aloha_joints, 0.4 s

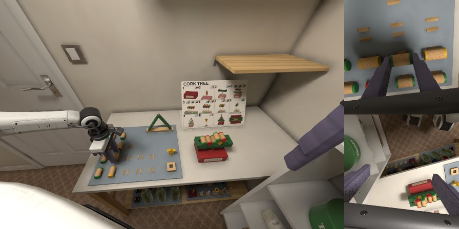R joints 136 51 -95 118 -50 102 -109, 310 -200 384, 0 0 -100, 0 100 0, 128. L joints 90 85 -114 120 -103 69 -28, 329 398 39, 0 0 -100, -91 -42 -1, 43. Torso joints 372. Base. Head 20 41. Camera 149 29 570, 71 26 -66, 35 -94 0
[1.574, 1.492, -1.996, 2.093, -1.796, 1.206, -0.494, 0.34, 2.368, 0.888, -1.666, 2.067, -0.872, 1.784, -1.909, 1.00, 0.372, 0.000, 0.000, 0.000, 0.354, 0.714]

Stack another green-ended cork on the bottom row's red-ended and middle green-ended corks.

[1.724, 1.330, -1.976, 2.141, -1.684, 1.336, -0.321, 0.24, 2.368, 0.888, -1.666, 2.067, -0.872, 1.784, -1.909, 1.00, 0.372, 0.000, 0.000, 0.000, 0.354, 0.714]
